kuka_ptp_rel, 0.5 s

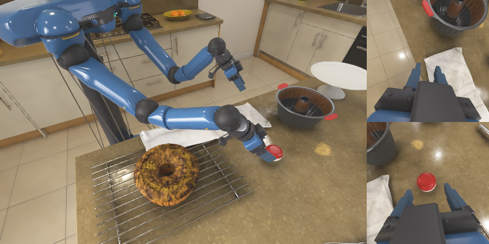R joints 8 59 54 23 -75 -32, 850 -236 86, 62 30 -72, 43 -90 0, 82. L joints -17 47 90 -18 -104 20, 718 85 122, 58 13 -81, 22 -98 0, 36. Torso joints 560. Camera 745 -711 614, -28 67 -69, 93 35 -4

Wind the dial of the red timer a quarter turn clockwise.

R: PTP_REL {A1 -1.37, A2 3.93, A3 -11.46, A4 0.14, A5 7.42, A6 -1.88}
